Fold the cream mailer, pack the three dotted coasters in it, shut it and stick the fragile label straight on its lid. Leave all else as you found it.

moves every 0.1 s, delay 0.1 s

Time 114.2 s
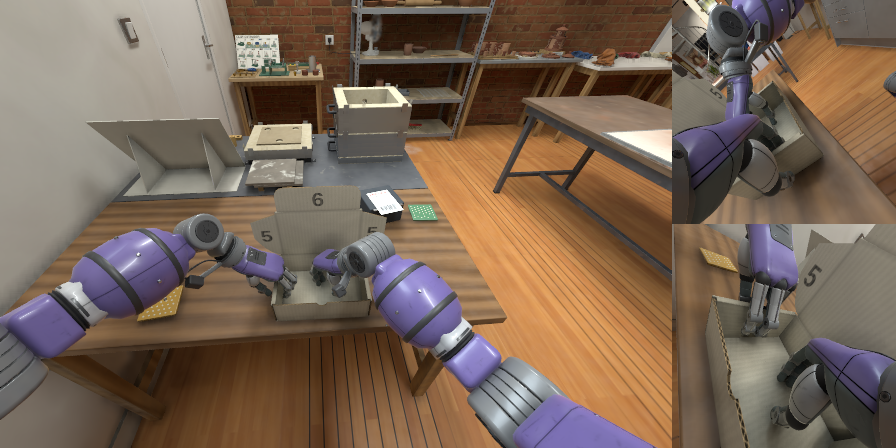C542 R499636347500600500430499571035t514523624i524573625m507574625r490540566e561593271 L466630339499600506400500492042t515473624i523416625m506416625r490459560e412568272 E496542

Rt503495501m499500500 Li500489500m500489500r500500509
Rt503494501m500499500 Lt500509500i500496500m500496500
Li500501500m500502500r500499505
Rt504493501m501500500 Li500504500m500504500
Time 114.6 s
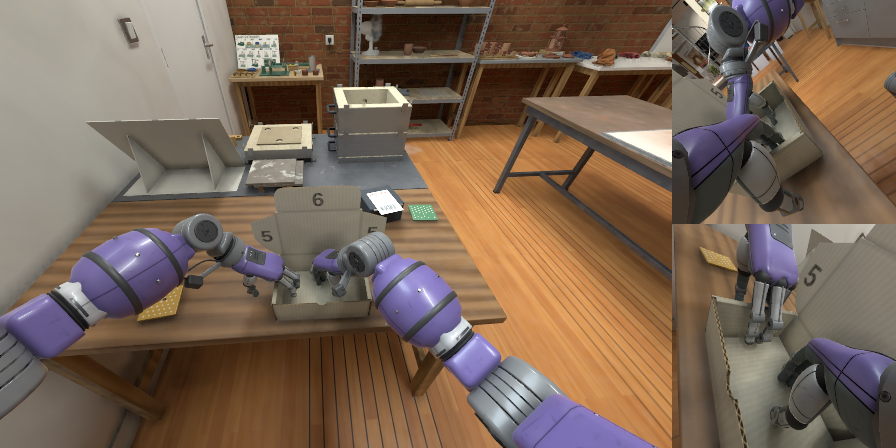C542 R499636347500600500430500571036t514523624i523574625m506574625r490540566e561593272 L466630339500600507400500492076t515493624i523403625m507402625r490460568e412568272 E496542

Ri501502500 Li500504500m500504500
Rt504493501 Li500504500m500504500r499500503
Rt503493501 Li500504500m500504500r499500502
Li500504500m500505500
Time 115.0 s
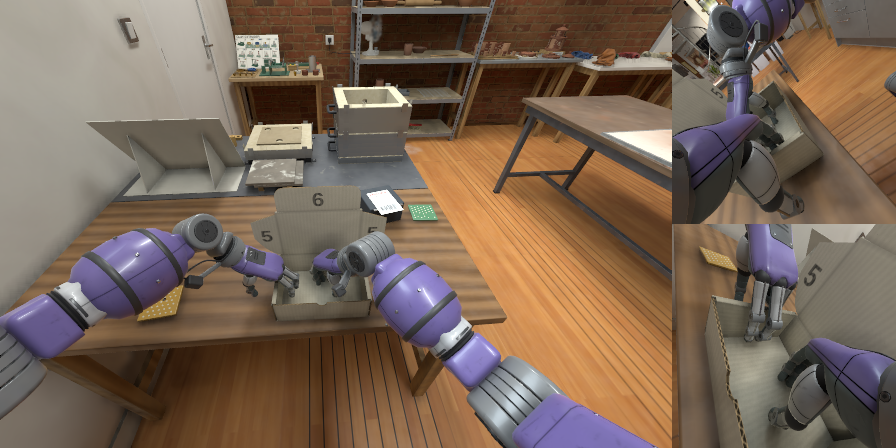C542 R499636347500600500430500571039t516520624i524575625m507574625r490540566e561593272 L466630339500600507400500492072t515494624i523408625m506407625r490461569e412568272 E496542

Ri500499500 Li500504500m500504500r500500501
Lm500503500
Lr500499500
Rt501497501i500499500 L500503499
L499485499r500499500
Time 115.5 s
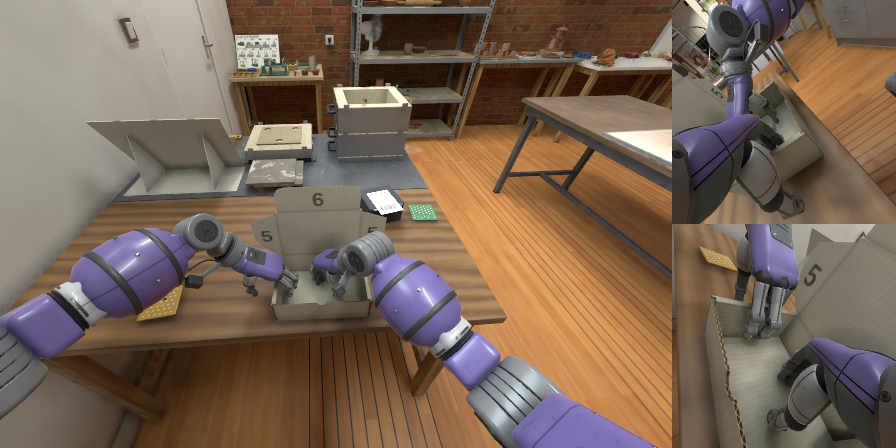C542 R499636347500600500430500571041t516518625i524574625m507574625r490540566e561593272 L466630339500600507400500492067t515494624i523412625m506412625r490461568e412568272 E496542

L498461499r501499499
Rt501498500 L490448497
Rt500498500 L478452490r500500498
L465465483
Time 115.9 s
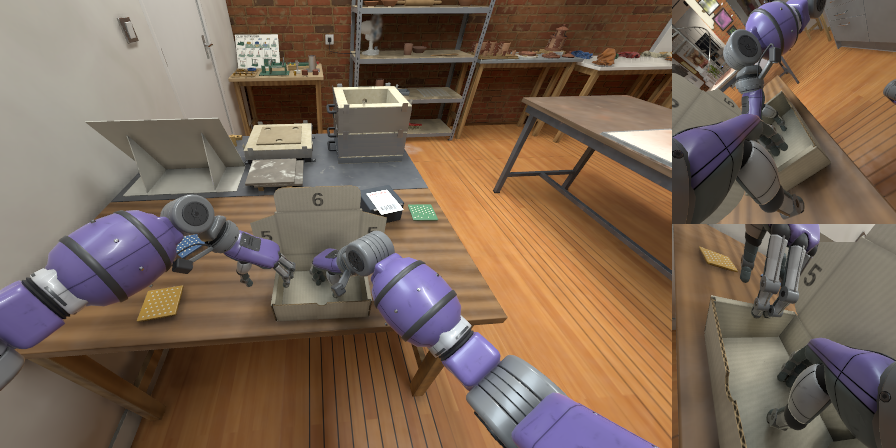C542 R499636347500600500430500571040t516518625i524574625m507574625r490540566e560593272 L463613337499600506400499492067t515494624i523412625m506412625r491459567e404560270 E496542

Rt500499500 L457478480
Rt500499500 L469490485
L487497494
L498500500
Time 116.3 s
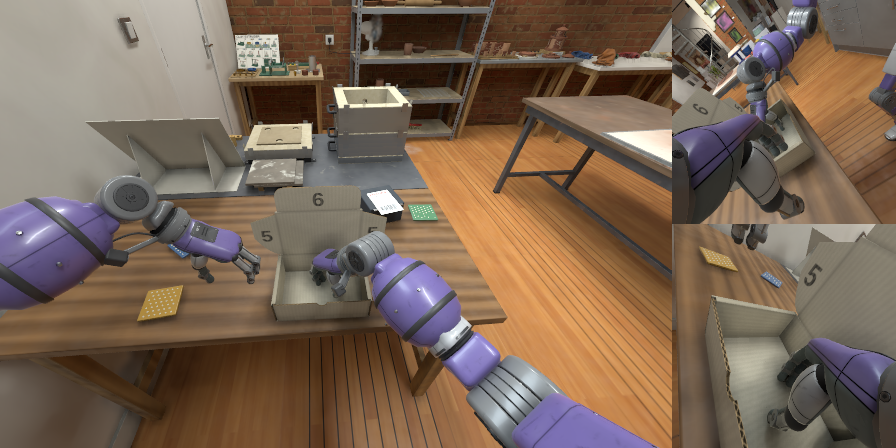C542 R499636347500600500430500571040t515518624i524574625m507574625r490540566e561593272 L449605330499600506400500492067t515494624i523412625m506412625r490460566e396556262 E496542

Rt500500501
Rm499500500
Rt499500500
Rt499500500
Rt499500500 L502501502501501499500
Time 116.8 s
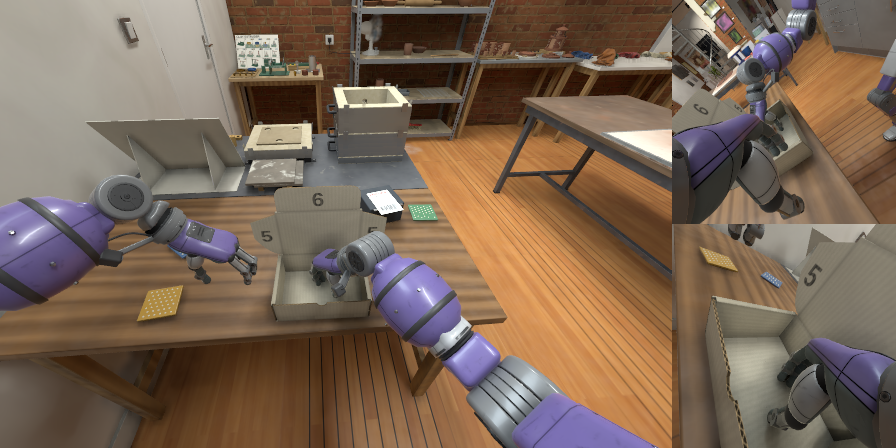C542 R499636347500600500430500571040t515519625i524574625m506574625r490540566e561593272 L449605330499600506400499492067t515494624i523412625m506412625r490460566e396556262 E496542

Rt499501500m501500500 L506500504503501497500
L510499506506502495500
L513499508508503494500
L517498511511503492500
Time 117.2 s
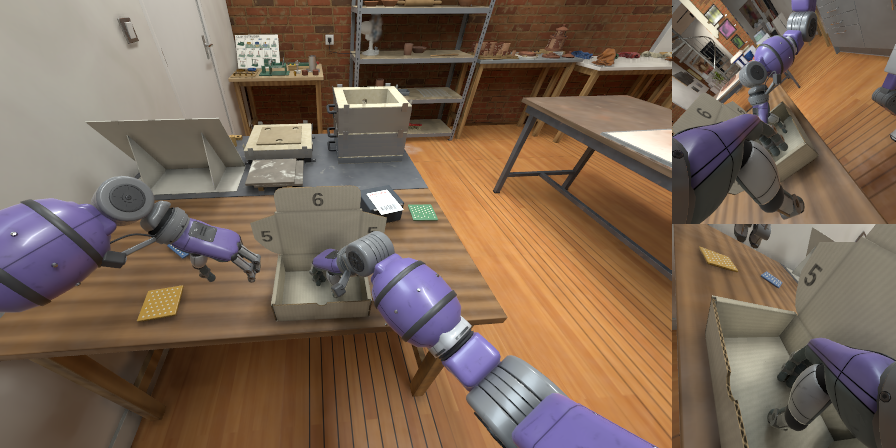C542 R499636347500600500430500571040t515519625i524574625m507574625r490540566e561593272 L452604332504599512400505494067t515494624i523412625m506412625r490460566e396558262 E496542

L520496515514504490500e502506499
Rt499502500 L522494517516503489500e503507499
L524492520518502488500e504510498
L525490521521501488500e505512497
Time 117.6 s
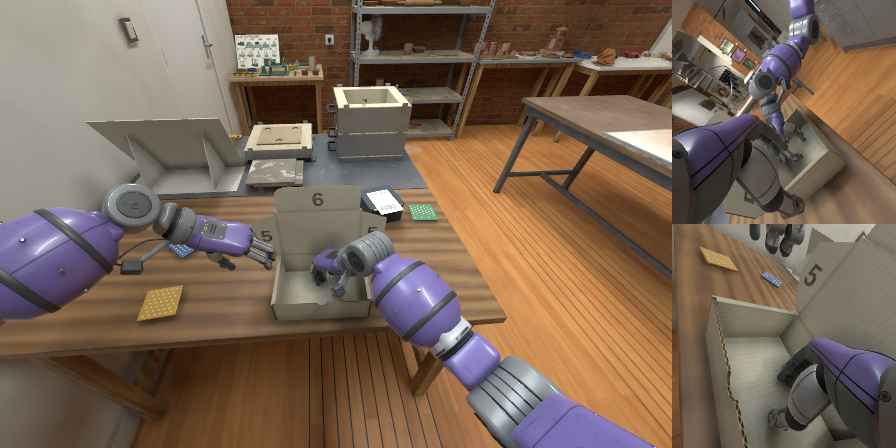C542 R499636346500600500430500571040t515519625i524574625m507574625r490540566e561593271 L461602340520593532402520502067t515494624i523412625m506412625r490460566e398561262 E496542

L525489522523500488500e506515496
Rm499500500 L523487523525497489500e507516496
L522487523526494490500e509518495
L520486523527492491500e510519494
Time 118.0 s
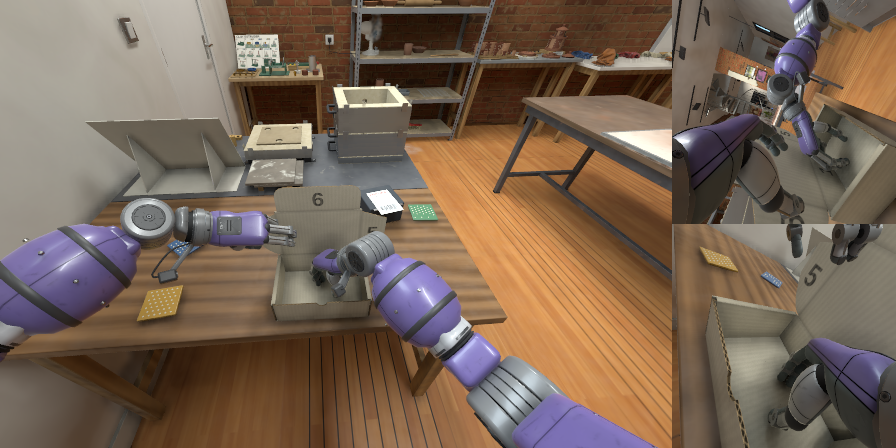C542 R499636346500600500430500571040t515519625i524574625m506574625r490540566e561593271 L472595350533571562407534510067t515494624i523412625m506412625r490460566e401568260 E496542

Rt499503499 L518488521527489493500e512521494
L514489518526486495500e513523492
Rm501500500 L510490514524483497500e515523491
Rt499503500 L507492511523479499500e517525490
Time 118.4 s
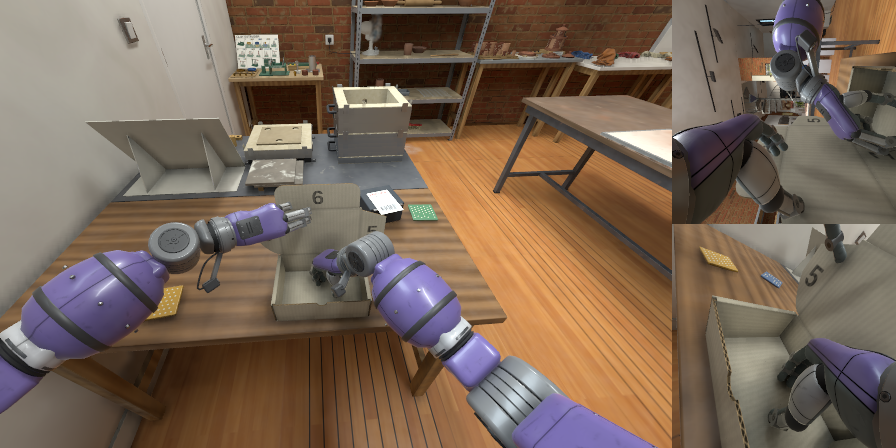C542 R499636346500600500430500571040t515519624i524574625m506574625r490540566e561593271 L479589360524539589409540508067t515494624i523412625m506412625r490460566e407577257 E496542

L502494506520477501500e519525488
L497499501516475504500e521526486
Rt499503500 L491501496512472506500e522525485
L485507490507470507500e522525483
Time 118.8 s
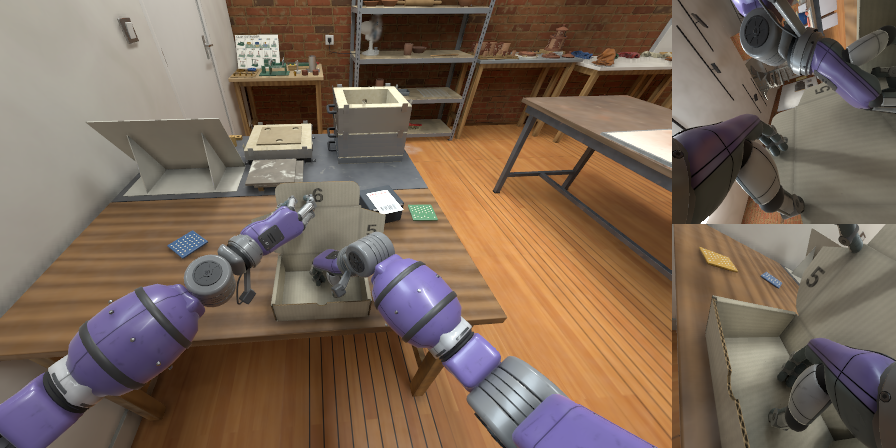C542 R499636347500600500430500571039t515520624i524574625m507574625r490540566e561593271 L478586362490513599408537486067t515494624i523412625m506412625r490460566e415588252 E496542

Ri499499500 L478511485503467509500e523523482
L472515480497467510500e523521482
L465520476489466509500e524519481
Ri500500501 L456526474481466506500e523517484
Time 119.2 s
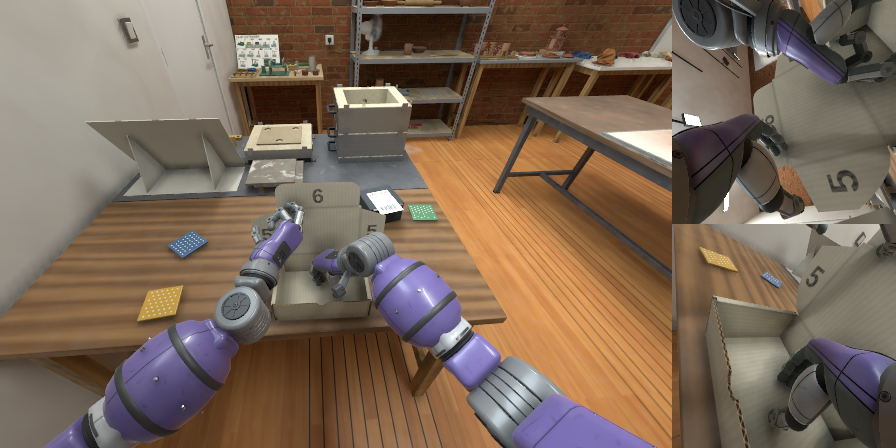C542 R499636346500600500430500571039t515520624i523574625m507574625r490540566e561593271 L466591354445509583421525444067t515494624i523412625m506412625r490460566e424597244 E496542

Rt500503500 L446531474473466501500e522513488
L442533478469470492500e518508495
L447529484470476484500e513503502
Rt500502500 L456523490475483479500e508501508
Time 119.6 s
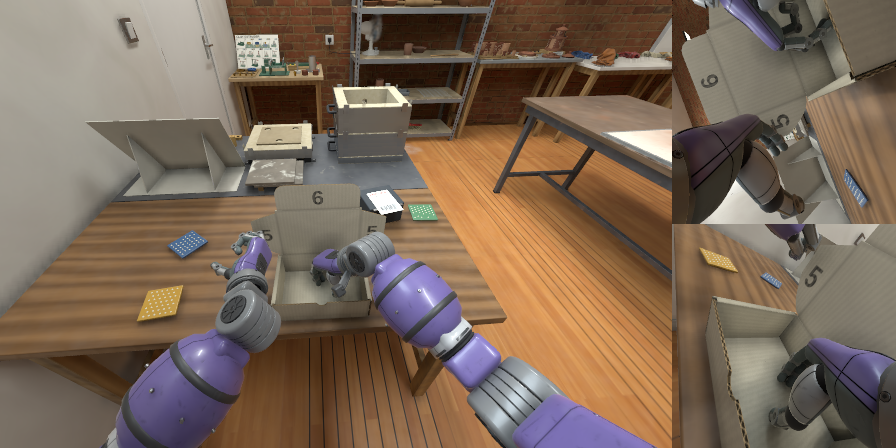C542 R498636347499600500430499571038t515521624i523573626m507574625r490540566e561593271 L442605341417537541455497411067t515494624i523412625m506412625r490460566e431600241 E496542

Ri500501500 L467515494481488476500e504499510
L476510495484492474500e502498510
L483505494487495474500e502497510
Rt500501500 L489501494490497475500e501497509
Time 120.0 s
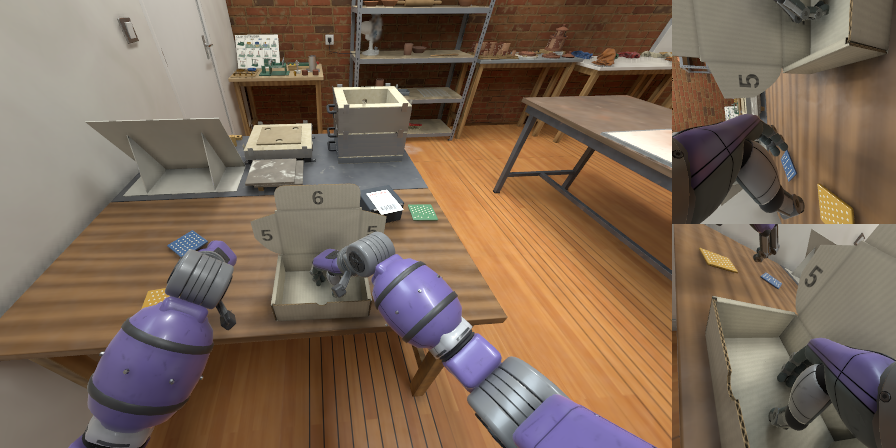C542 R499636346499600500430499571038t515521624i523573626m507574625r490540566e561593271 L429613337433573512466484407067t515494624i523412625m506412625r490460566e433600245 E496542

L494497494492499476500e501497508
Ri500501499 L497495494494501477500e501498507
Rt501501500 L499492494496503478500e501498506
L501490494498504480500e501498505
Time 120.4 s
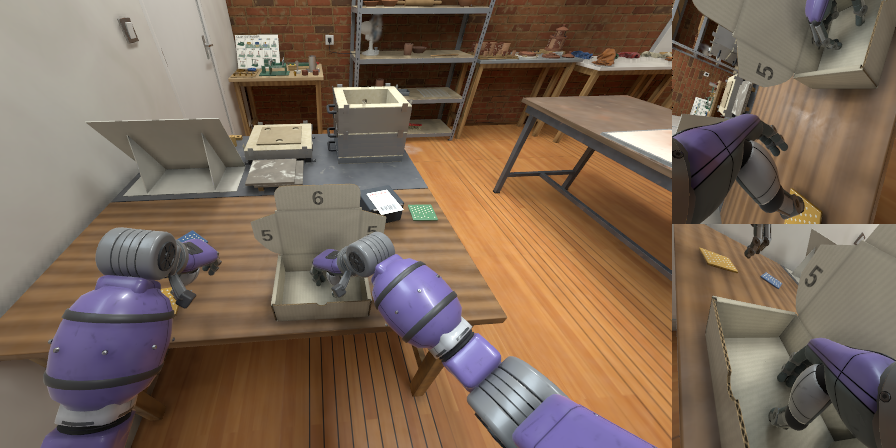C542 R499636346500600500430500571038t515521624i523573625m507574625r490540566e561593271 L428612333463593503460487409067t515494624i523412625m506412625r490460566e433599248 E496542

Rt501500500 L501488495499504482500e500498505
L501488495500504484500e500499505
Rm499500500 L501488495501505486500e501499504
Rt500500501i500500501 L501489496501504488500
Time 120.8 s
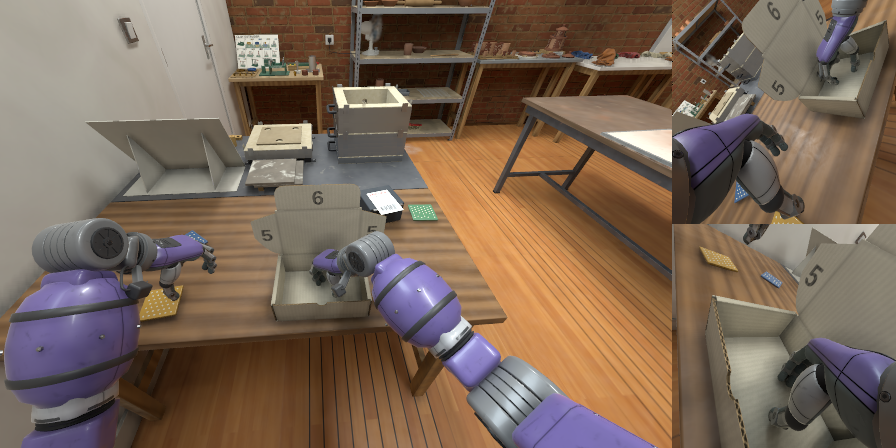C542 R499636346500600500430500571038t515521624i523574625m507574625r490540566e561593271 L429607331489599504452498412067t515494624i523412625m506412625r490460566e433598249 E496542

Rt500499501 L501490496501503491500
L500492496502503493500
Rt500499500 L500494498502503495500
L500496499501502496500
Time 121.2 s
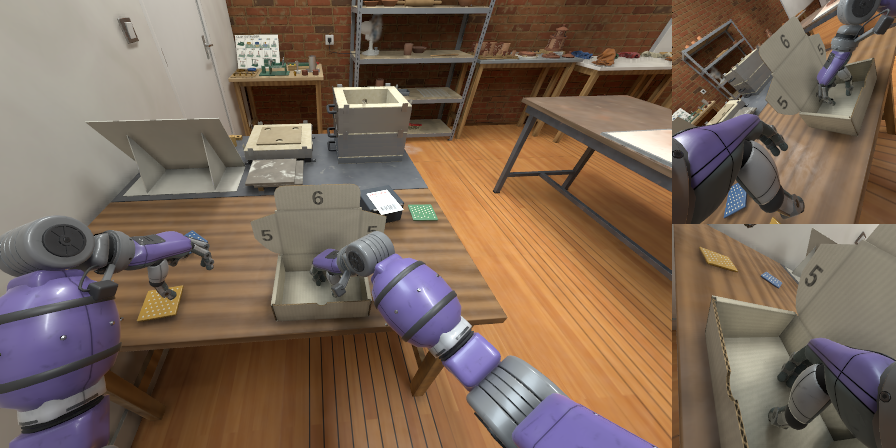C542 R499636347500600500430500571038t515521625i523574626m506574625r490540566e561593272 L430603329502600507448507415067t515494624i523412625m506412625r490460566e433598250 E496542

hold
Rt500499500
hold
Ri501500499
Rt500499500
R501493499t500493500i501506499m501506500 L491503502499494500500t500505500i500495500m500495500
